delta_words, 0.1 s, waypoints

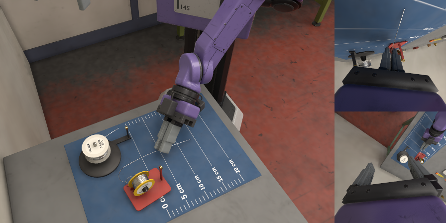R -211 320 529, 0 100 0, 94 0 -33, 94. L -15 634 375, -39 58 -72, 64 -39 -66, 8. Camera 675, 0 79 61, 100 1 0

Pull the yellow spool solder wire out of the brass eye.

R down 1 L away 1 close 8
